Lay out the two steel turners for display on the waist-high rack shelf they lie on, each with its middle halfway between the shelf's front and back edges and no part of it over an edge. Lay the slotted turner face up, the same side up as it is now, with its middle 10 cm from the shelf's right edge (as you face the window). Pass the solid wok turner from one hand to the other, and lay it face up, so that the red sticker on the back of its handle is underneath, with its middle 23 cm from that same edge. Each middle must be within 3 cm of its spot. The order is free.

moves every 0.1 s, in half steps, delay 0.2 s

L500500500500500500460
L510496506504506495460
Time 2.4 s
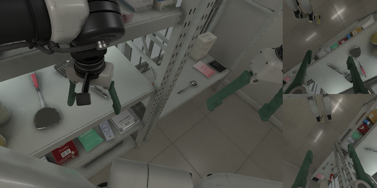C551 R574582306500600500401500511124e644507285 L482612319500600500401500511124e440521260

L529488513510512490460
L550478522517522481460
L569470527522532471460
L576464528528536465460
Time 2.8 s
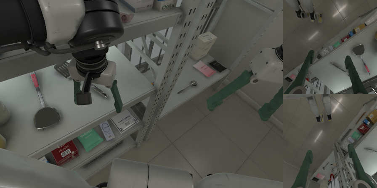C551 R574582306500600500401500511124e644507284 L487611321505600505402504517104e438522259

L571462526532536463473
L562460524535534464500
L554458522536532466500
L546460520537530467500
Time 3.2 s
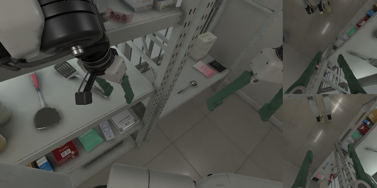C551 R574582306500600500401500511124e644507285 L503602327536591522415522548056e425540254

L541464515538528469500
L533476513533524474500
L524492509527518480500
L520504507522514483500
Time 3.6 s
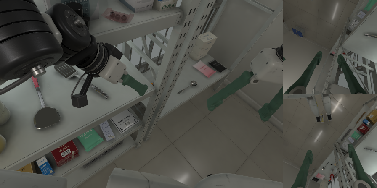C551 R574582306500600500401500511124e644507285 L512595330558574534431523568056e418561254

L517498509525514483500e511636547
L510482510538516485500e515620519
L497478511546514487500e519616496
L480500509548510491500e527630480
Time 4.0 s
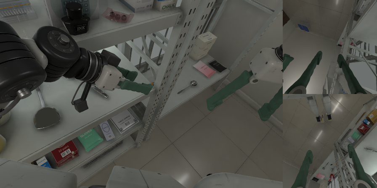C551 R574582306500600500401500511124e644507285 L515594332571558539442517580056e417593265

L469528511544504493500e538640457
L466548517539498491500e545636435
L465558520534492492500e554626418
L460558530534486492500e569622423
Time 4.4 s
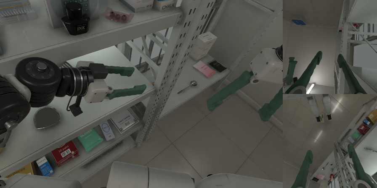C551 R574582306500600500401500511124e644507285 L511595335578537551448492585056e423620261

L448550551540478493500
L443558570537472500500
L449570583530474508500
L453572590523476516500
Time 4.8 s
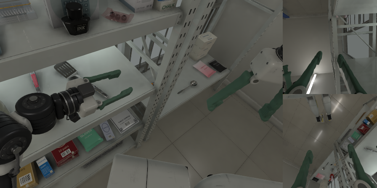C551 R574582306500600500401500511124e644507285 L501607343572516567437474573056e438647245

L454568596520474523500
L453564599519474528500
L455562602516472532500e535526537
L454560605510472538500e532520546
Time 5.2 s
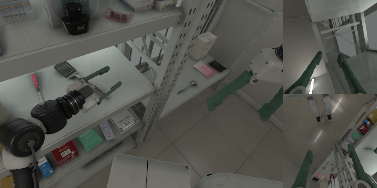C551 R574582306500600500401500511124e644507285 L491622362557511581430454555056e451660243

L454558605507472540500
L453554606502472543500
L453556603496472544500
L452552604489472545500
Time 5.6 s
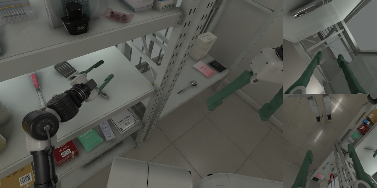C551 R574582306500600500401500511124e644507284 L481636384537517591437432538056e458664252

L451550602484474548500
L451546595478474550500
L454540584472476548500
L458534568469476546500e498460592
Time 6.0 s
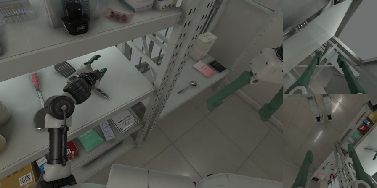C551 R574582306500600501401500511124e644507285 L470648406512533594457417535056e460663266

L460526551467476542500
L465518532466478541500
L470508515465480543500
L474506494464484546500
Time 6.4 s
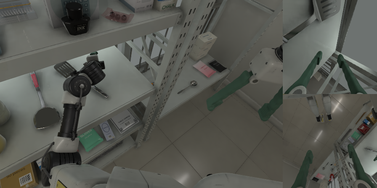C551 R574582306500600500401500511124e644507284 L461656420480555581479417551056e459652288

L478504478463488547500
L481500463462494550500
L484496452460502555500
L489492442457514557500
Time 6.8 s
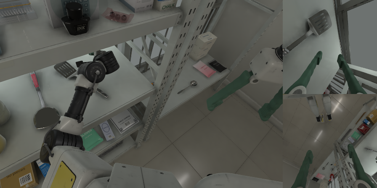C551 R574582306500600500401500511124e644507284 L457658417455562564498428569056e458645297

L495490436454524557500
L500488436450528550500
L500484436448528537500
L499488443451526524500
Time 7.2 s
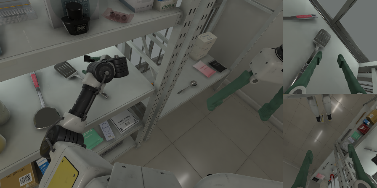C551 R574582306500600500401500511124e644507285 L455656404437557552533459585056e458643299

L499494454461520516500
L497500471474512508500
L497502488
hold
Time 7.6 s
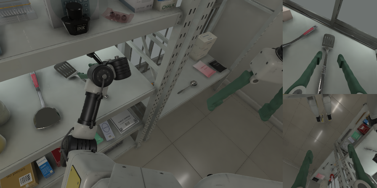C551 R574582306500600500401500511124e644507285 L455653393435562545553494585056e470653297

L500500500
hold
L498508501498500501500
L495524503495498499500
L487542505494498497500
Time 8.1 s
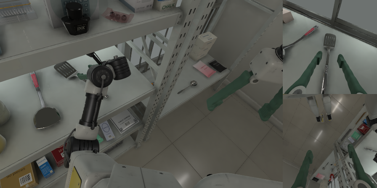C551 R574582306500600500401500511124e644507284 L455654392436563544553496584056e472655297

L483558507493498495500
L483560507492500498500
L488552507495500499500
L491538505
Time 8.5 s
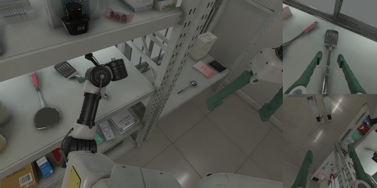C551 R574582306500600500401500511124e644507285 L452663394436566539552500585056e470654297

L495528503
L498520501
L498516501502502499500
L500510500
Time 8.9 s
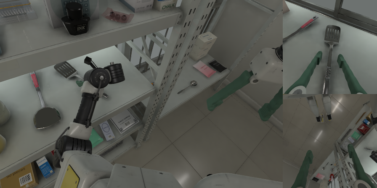C551 R574582306500600500401500511124e644507285 L450671395436567538552501585056e466652296

hold
L500500500
L500500500500500500460
L500500500500500500460
L500500500500500500460
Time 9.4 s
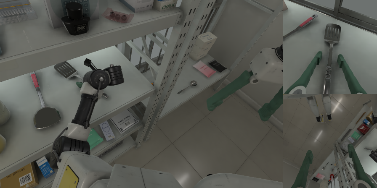C551 R574582306500600500401500511124e644507284 L450673395437567539553500585056e464651295

L500500500500500500460
L500500500500500500460
L500500500500500500471
hold
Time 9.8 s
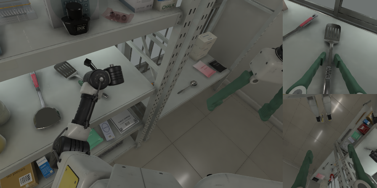C551 R574582306500600500401500511124e644507284 L450673395437567539553500585015e464651295

hold
L500498500
L500490500
L501480502
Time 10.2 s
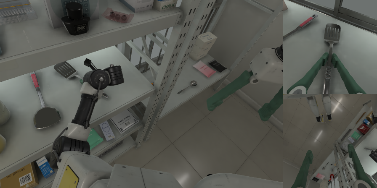C551 R574582306500600500401500511124e644507285 L450673395437567539553500585011e464652295

L501470502
L503464501
L502464499
L499468498
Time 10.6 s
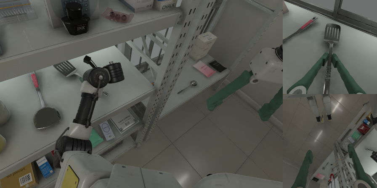C551 R574582306500600500401500511124e644507284 L451667395437567539553500585011e467652296

L500480500
hold
hold
hold
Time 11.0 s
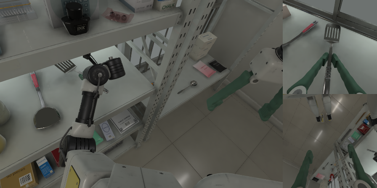C551 R574582306500600500401500511124e644507284 L451663395437567539553500585011e469653297

L511500512497502499500
L528498528495506499500
L550496547495514499500
L569496564494520497500
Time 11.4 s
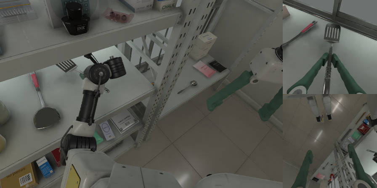C551 R574582306500600500401500511124e644507285 L452663397437567539554501584011e470652298

L578494575498524497500
L579494581502526496500
L585500578504526495500
L588506569505526497500
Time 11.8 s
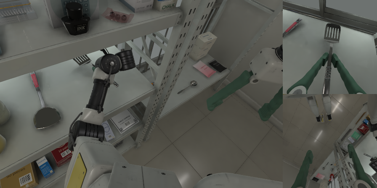C551 R574582306500600500401500511124e644507284 L467662411444570545565503576011e475646308

L588514556506520499500
L574520540505512501500
L551530524504508502500
L526538508
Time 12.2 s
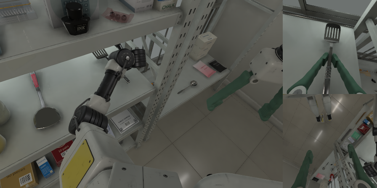C551 R574582306500600500401500511124e644507284 L485664424452568555576500565011e476637316

L505536501
L497528499
L494518501
L494512501500498500536
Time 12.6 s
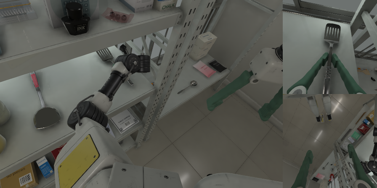C551 R574582306500600500401500511124e644507285 L489671427453567557577500563011e475634318

hold
hold
hold
hold
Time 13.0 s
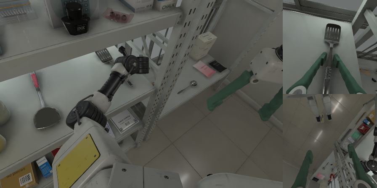C551 R574582306500600500401500511124e644507284 L489673427452567557577500564037e475634318

hold
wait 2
L503492498
L510482497499502503500
L516464491498502504500
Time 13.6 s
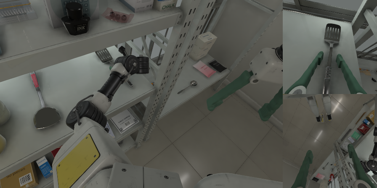C551 R574582306500600500401500511124e644507285 L489672427452567557577500564047e475634318

L515448487
L491438480508498491500
L455440475517492478493
L415470468522490471500
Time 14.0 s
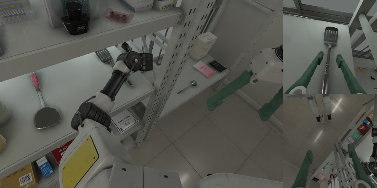C551 R574582306500600500401500511124e644507285 L491664425453567557578501563047e478636318

L392502465526492469500
L387514461530498471500
L394506460530504476500e373498380
L409498455525508483500
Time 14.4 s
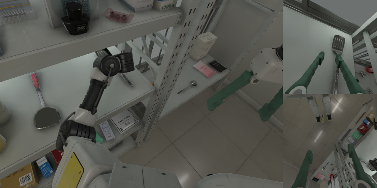C551 R574582306500600500401500511124e644507285 L473659418463565567571474565040e467644306

L424494452522510490500
L437496451518510494500
L447498452515508498500
L455500450512508500500e435446415
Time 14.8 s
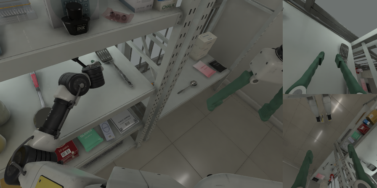C551 R574582306500600500401500511124e644507285 L455659408475556579571455554040e443641281

L458500451508508502500e442440423
L458494451506508506500e455448431
L458494451503508510500e477478432
L452494440499506514500e498514425
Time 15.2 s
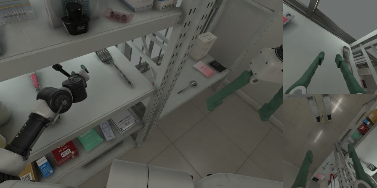C551 R574582306500600500401500511124e644507285 L444658396480549585575451546040e426628258

L443498422493502520500e516540417
L439498406487498526500e512526417
L438492397482496529500e500496424
L446490402480492530500
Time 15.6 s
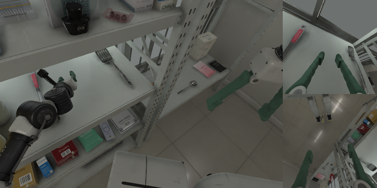C551 R574582306500600500401500511124e644507285 L432657380476549584582464545040e427632241

L453492414481486527500
L465496435485484522500
L475496457489488518500
L487498477494492510500
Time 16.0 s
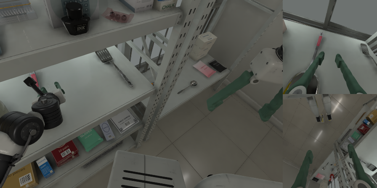C551 R574582306500600500401500511124e644507285 L423655363462552576584484552040e426629232

L495500491
hold
hold
L489516497491502501500
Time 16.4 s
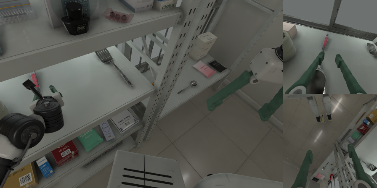C551 R574582306500600500401500511124e644507285 L421655359456552573582491556040e426628230

L475532493485506502500
L463550492479508500500
L460560491478506499500
L470554496483502498500
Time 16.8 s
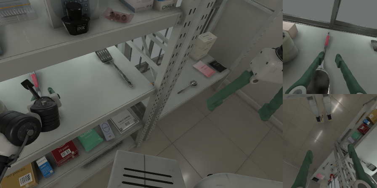C551 R574582306500600500401500511124e644507285 L418659358457557570584496555040e425626230

L483544503490500499500
L493534504
L497526502
L498518501
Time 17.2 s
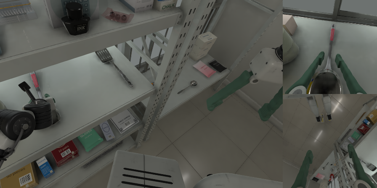C551 R574582306500600500401500511124e644507285 L412671358459565564585501553040e423624233

L498510501503500501500
L500504500
hold
hold
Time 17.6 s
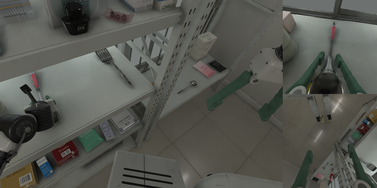C551 R574582306500600500401500511124e644507285 L411673358459564565585500553040e424625232

L500500500500500500460
hold
hold
hold
hold
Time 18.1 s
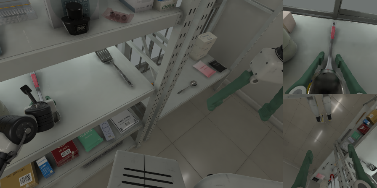C551 R574582306500600500401500511124e644507285 L412673358459564565585500553038e424625231

hold
hold
hold
L501498502
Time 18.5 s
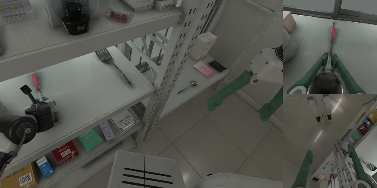C551 R574582306500600500401500511124e644507285 L411673358459564565585500553013e424625231

L506496506504502502500
L510492513509504504500
L512488514513504506500
L512480514517504509500
L509476508519504510500
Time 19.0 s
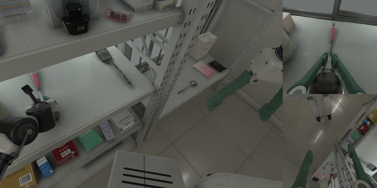C551 R574582306500600500401500511124e644507285 L412673359459561567585500552013e425626231

L505476501518502511500
L498474492518498511500
L493472488516496512500
L490476483513494511500
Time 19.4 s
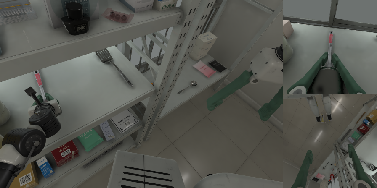C551 R574582306500600500401500511124e644507285 L414668361456550575586500551013e427628225

L490480483510494510500
L493490488507496505500
hold
hold
